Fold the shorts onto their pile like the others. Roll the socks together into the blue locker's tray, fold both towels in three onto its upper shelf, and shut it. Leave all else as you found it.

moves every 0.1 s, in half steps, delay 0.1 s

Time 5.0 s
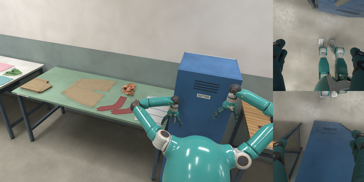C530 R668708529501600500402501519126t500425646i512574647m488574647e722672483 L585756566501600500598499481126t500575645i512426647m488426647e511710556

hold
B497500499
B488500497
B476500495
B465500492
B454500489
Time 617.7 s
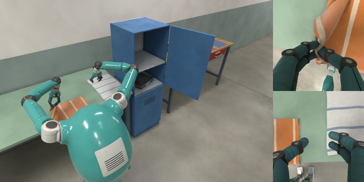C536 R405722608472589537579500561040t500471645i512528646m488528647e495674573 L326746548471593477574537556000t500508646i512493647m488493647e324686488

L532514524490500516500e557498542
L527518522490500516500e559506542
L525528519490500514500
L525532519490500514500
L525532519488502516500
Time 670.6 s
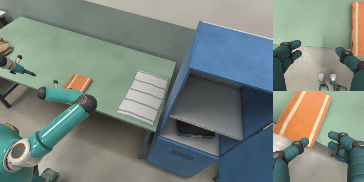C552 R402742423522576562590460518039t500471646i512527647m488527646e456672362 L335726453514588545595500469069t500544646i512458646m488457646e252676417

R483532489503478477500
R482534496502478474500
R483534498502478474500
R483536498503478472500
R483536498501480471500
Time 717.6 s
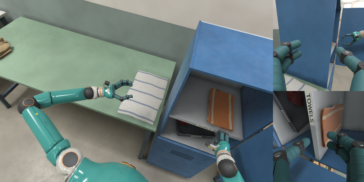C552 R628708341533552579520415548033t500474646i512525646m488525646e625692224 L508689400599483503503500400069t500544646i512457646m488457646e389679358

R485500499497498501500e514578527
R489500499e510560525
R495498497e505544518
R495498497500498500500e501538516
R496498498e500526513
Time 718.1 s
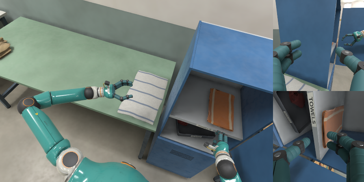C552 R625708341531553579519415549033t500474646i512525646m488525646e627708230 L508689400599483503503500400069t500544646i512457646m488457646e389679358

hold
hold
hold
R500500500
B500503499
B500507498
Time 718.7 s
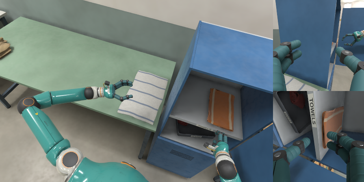C552 R625708341531553579519415549033t500474646i512525646m488525646e626709230 L508689400599483503503500400069t500544646i512457646m488457646e389679359

B501510497
B502514496
B502518494
B502522493
B502525492
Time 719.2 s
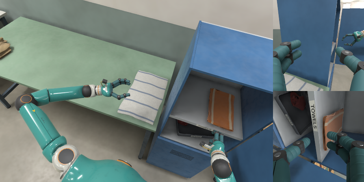C552 R618708342533553578521415549033t500474646i512525646m488525646e618709231 L502689404599483501501500400069t500544646i512457646m488457646e383679364

B502527491
B503530490
B503533490
B503535489
B504536488
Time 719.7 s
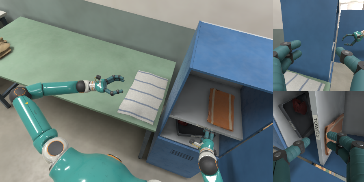C552 R606708344535553577522415548033t500474646i512525646m488525646e601709233 L492689410599483497497500400069t500544646i512457646m488457646e371679375

B504536488
B504538488
B504538488
B504538488
B503538488
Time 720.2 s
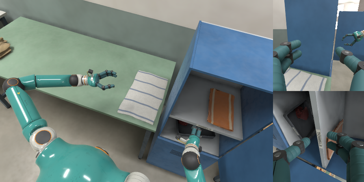C552 R591707347539553575524415547033t500474646i512525646m488525646e581709237 L480689418598483493493500400069t500544646i512457646m488457646e358679389

B503537488
B504535488
B504534489
B503532490
B502530491
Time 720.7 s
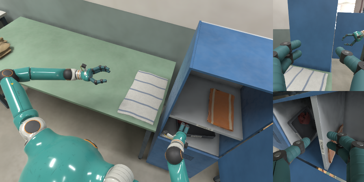C552 R577708351542553573526415546033t500474646i512525646m488525646e562709242 L469689427598483489489500401069t500544646i512457646m488457646e346679403

B502527491
B502524492
B502521493
B502517495
B502513496
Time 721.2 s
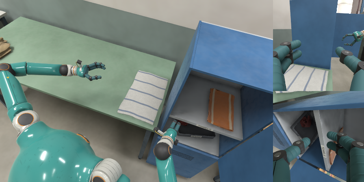C552 R567707354544553572528415545033t500474646i512525646m488525646e550709245 L461689433598483486486500401069t500544646i512457646m488457646e338679412

B501509497
B500505498
hold
hold
hold
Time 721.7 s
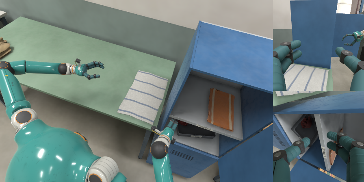C552 R566708354545553572528415545033t500474646i512525646m488525646e547709245 L461689433597483485485500401069t500544646i512457646m488457646e337679414

hold
hold
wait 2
R490504506496496503500t500498500i500502500m500502500e504478497 L504506497489494508500t500494500i500506500m500506500
R480508513492492507500e509456504 L505512494480488517500t500488500i500512500m500512500
R475510514489492508500t500498500m500502500e513452506 L504512493476486522500t500488500i500512500m500512500
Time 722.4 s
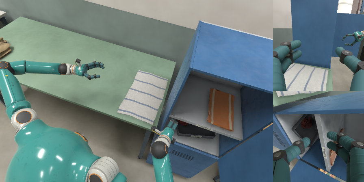C552 R564708355542555572528417547035t500473646i512525646m488525646e548704245 L461690433599487489488495401064t500541646i512460646m488460646e335678413

R475510514490492506500e511454505 L505512494476484522500i500507500m500507500
R474510516490492506500e512454508 L507514495476484522500t500492498i500506499m500506499
R474510516491492509500e507454512 L505514494476486522500t500497500i500503500m500503500
R474510516491490509500e507458512 L505512494476486522500t500492498i500506499m500506499
R477510515489490508500e510464516 L505514494476484522500t500482495i500514497m500514497
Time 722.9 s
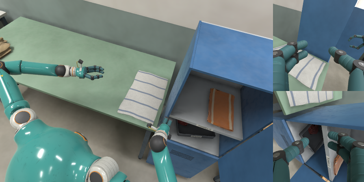C552 R556712360531565569530424558037t500472646i512526646m488527647e551692248 L463695432600508505507469405039t500528645i512472646m488472646e333675410

R477508515490492506500e510464516 L506512492476484522500t500497500i500502500m500502500
R477508515492492507500e507464521 L508512493476486522500t500506502i500497501m500497501
R474512516491492509500 L507514495476486522500i500494502m500494502
R474510516489490508500 L507512495476486522500e515482505
R474510516490490506500 L507512495476486522500
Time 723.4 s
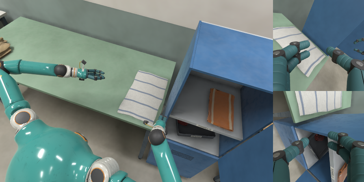C552 R549715364521574564530433567038t500472646i512526646m488527647e554683254 L465699430594530514528452417037t500527645i512474646m488473646e335673411

R477510515492492507500 L508512493478486522500
R477510515491492509500 L507514495476486522500
R474510516489490508500 L509512495477484520500
R474512516489490508500 L509512495477484520500
R477512515490492506500 L509514495477486520500
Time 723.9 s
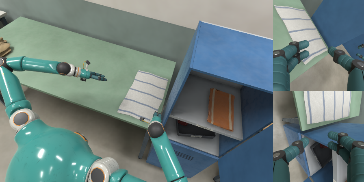C552 R543717367511580559529440575038t500472646i512526646m488527647e556677262 L467702429585550518547443432037t500528645i512473646m488473647e342669414

R485512517491496505500 L512518493478482518500
R495514520489498504500 L515520492480476513500
R499516520490500502500 L517522493483474512500
R499516520490500502500 L517524493483474512500
R497516521490500502500 L519524494482474509500
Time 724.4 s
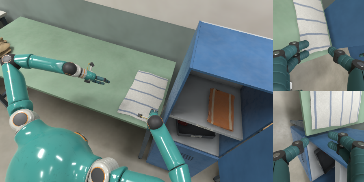C552 R540722372507585552529449581038t500472646i512526646m488527647e558671272 L470708427573565522566440455037t500528645i512473646m488473647e353667419

R498514521490500502500 L519524494482474509500
R499514520488500501500 L517524493481472511500
R499516520488500501500 L517524493481474511500
R497516519490500502500 L519524494481474511500
R497516521490500502500 L519524494483474512500
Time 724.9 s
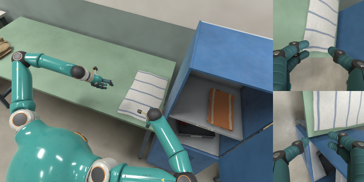C552 R539726378505591541530459586038t500472646i512526646m488527647e559667283 L475716425559576526581442487037t500528645i512473646m488473647e367665422

R499516520490500502500 L518524491484474510500
R499516520490500502500 L518524491482474509500e548490502
R497514519490500502500e496486540 L519524494481474511500
R497514519489500499500e493482541 L519524494481474511500
R498514521491500500500 L519524494481474511500
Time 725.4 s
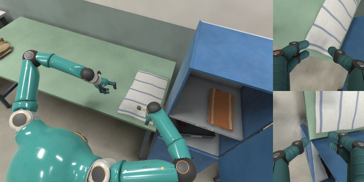C552 R539731383505595532530468590038t500472646i512526646m488527647e558663294 L480723423544586525585451517037t500528645i512473646m488473647e380663423

R499516520490500502500 L516524495481474511500
R499516520490500502500 L519522494482474509500
R499518520490500502500 L519524494484474510500
R501520521490500502500 L520528492487472509500
R504524520493500501500 L523534489488468507500
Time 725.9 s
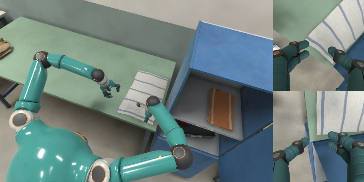C552 R539736388503597523531477592038t500472646i512526646m488527647e557662304 L485730421530593520581464546037t500528645i512473646m488473647e393665423

R505526518494500499500 L525536490489466508500
R506526519494500499500 L525534490489466508500
R506526519493500501500 L524532487489466508500
R505526518493500501500 L524534487490466506500
R505526518494500499500 L524534487490466506500e549512486
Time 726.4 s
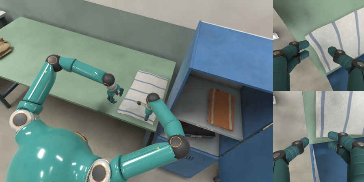C552 R540742393503599517531483594038t500472646i512526646m488527647e556664314 L490738419518597518566475570037t500528645i512473646m488473647e408669421

R506526519494500499500 L523534489488466507500e552512485
R506526519493500501500 L525534490489466508500e547518485
R505526518493500501500e489504535 L525534490489466508500
R505526518494500499500e490506533 L525534490490468506500
R504520520496500500500e491508531 L523528489491470505500
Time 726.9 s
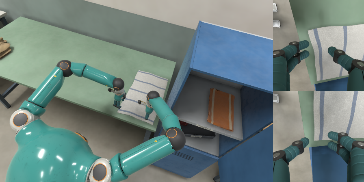C552 R541749397503599510530489595038t500472646i512526646m488527647e553666323 L497748416506599512541487590037t500528645i512473646m488473647e421674416

R503520508 L511524492493480505500
hold
L500500500
L500500500
R500504500 L502504501
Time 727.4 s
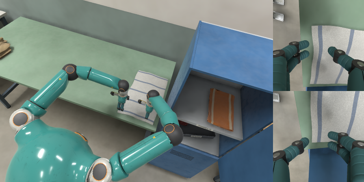C552 R542752399502600508531491595038t500472646i512527646m488527647e553667325 L499751414502600508531492595037t500528645i512473646m488473647e425676415

R499524502 L504524500500498500500
R499544502500502500500 L505544498500496500500
R499552502498504499500 L507552499500496500500
R499554502498504499500 L507554499500496500500
R498554504500504500500 L507554499498496499500
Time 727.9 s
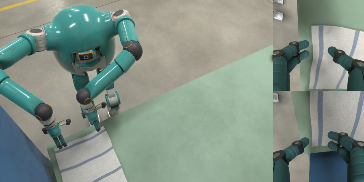C553 R391776384503600493545492411038t500472646i512527646m488527647e332687425 L430776403504600493549492413037t500528645i512473646m488473647e481698455

R502550499 L496550495501496502500
R503538501500502500500 L497536497
R500524500 L500524500
R500516500 L500516500
R500514500 L498516501
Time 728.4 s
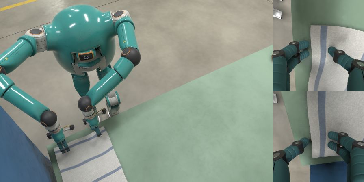C553 R391787384503600493543492410038t500472646i512527646m488527647e334692423 L429786402504600494551493414037t500528645i512473646m488473647e480703454

hold
R500504500
hold
hold
R501500497t500505500i500496500m500495500e506492500 L502504499499500498500t500495500i500504500m500504500
R503500495499500498500e504494501 L503504497
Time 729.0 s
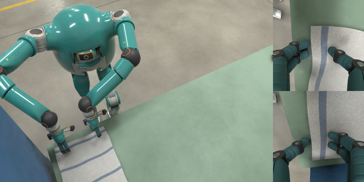C553 R391788384503600493543492410036t500473645i512526646m488526647e335691423 L429787402504600494551493414036t500527645i512474646m488474646e480704454

R503500495t500505500i500496500m500495500 L504504494497500499500t500495500i500504500
R502500493497500499500t500505500i500496500m500495500 L504504494t500495500i500504500m500504500
R502500493t500505500i500496500m500495500 L504504494497500499500t500495500i500504500m500504500
R502500493t500505500i500496500m500495500 L506504494t500495500
R503500495t500505500i500496500m500495500 L504504494499500498500t500495500i500504501m500503501
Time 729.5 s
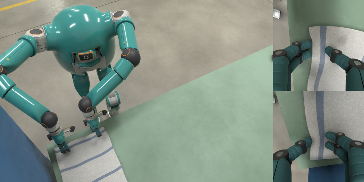C553 R391788382504600492543491410022t500480645i512520646m488519647e335692422 L430787401504600492551491414024t500520645i512480646m488479646e480704454

R503500495497500499500t500505500i500496500m500495500 L504502494499500498500t500495500m500503501
R502500493t500505500i500496500m500495500 L504502494497500499500t500495500i500504500m500504500
R502500493t500505500i500496500m500495500 L506504494t500495500i500505500m500505500
R504500494t500505500i500496500m500495500 L506504494499500498500t500495500i500505500m500505500
R503500495497500499500t500505500i500496500m500495500 L506504494499500498500t500495500i500505500m500505500
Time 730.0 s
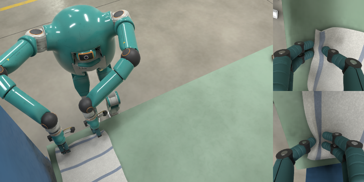C553 R392788381505599491543489410009t500488645i512515646m488512647e336692422 L431787399505599491551490414012t500514646i512484647m488484646e479704453

R503500495t500505500i500496501m500495500 L504504494497500499500t500495500i500505500m500505500
R501500496t500505500i500496501m500494500 Lt500495500i500505500m500505500
R501500496t500505500i500495500m500494500 L504502499499500498500t500495500i500505500m500505500
Rt500506499i500494499m500493499 Lt500495500i500506500m500505500
Rt500502499i500493499m500492499 Lt500494500i500506500m500506500
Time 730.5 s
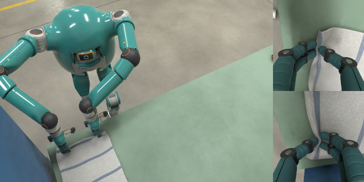C553 R393788380505599489543488411000t500492647i512509647m488508648e336692422 L431787398506599489550488414001t500508646i512490647m488489647e479704453

Rm500496498 Lt500499499i500507499m500507499
R500502500i500493499 Li500508499m500508499
Ri500493499 Li500509498m500509498
Rt500509496i500494497m500492497 Lt500496498i500504498m500504498
Rt500521489i500486492m500483492 Lt500484493i500511494m500511494
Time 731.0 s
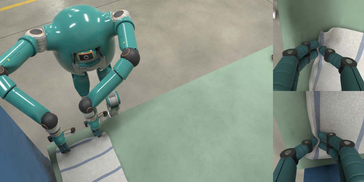C553 R393788380505599489543488411000t500490647i512506648m488506648e336692422 L431787398506599489550488414000t500510647i512494648m488493648e479704453

Rt500530482i500478487m500475487 Lt500473485i500519489m500519489
R500494500t500532479i500476486m500474485 L502498499t500467479i500525485m500525485
R500480500498500501500t500531480i500477487 L503486501i500524486m500524486
R502470499 L504474501500502500500t500470480
R502468499 L504470499t500471481
R503470501499500498500 L502470499497504499500
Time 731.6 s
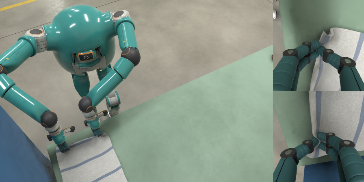C553 R393784380505599489543487411000t500492646i512505647m488505647e335690423 L432783398506599489549488414000t500506645i512496647m488494647e480701454

R502468499 L502470499
R500468500 L502470499500502500500
R500468500 L502470499500502500500
R502470499 L502470499500504500500
R503470501 L502472499
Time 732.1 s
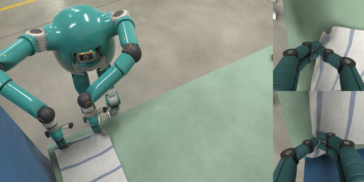C553 R393775380506599488543487411000t500492646i512505647m488505647e333686425 L432775398506599488547486413000t500506645i512496647m488494647e481696455

R504464501496502499500e495478510 L504466499497502499500
R504454501491502497500e492472513 L507454496492504496500
R506448500490502495500e486474515 L509448495488504495500
R506448500490504495500e488476514 L509448495488504495500
R506448500488504495500e487474517 L509448495490504495500
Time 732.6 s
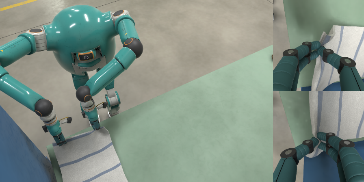C553 R395762380509598481540479411000t500492646i512505647m488505647e330680428 L434762397509598480543479413000t500505645i512496647m488494647e484688458

R506448498489504497500 L509448495490504495500
R506446500491504497500 L508446493488504495500
R506446500490504495500 L510446492488504495500
R506448500488504495500 L511448494490504495500
R506448500488504495500 L509448495490504495500
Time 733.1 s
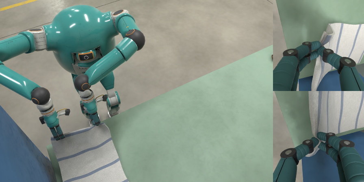C553 R397747379512595470536468412000t500493646i512505647m488505647e327674432 L437747395512595470539468414000t500505645i512496647m488494647e486680461

R506446500490504495500 L509448495488504495500
R506448500490504495500e492480515 L510446492488502495500
R506460500491502497500e498480513 L507460496492502496500
R504480499 L504480499497502497500
hold
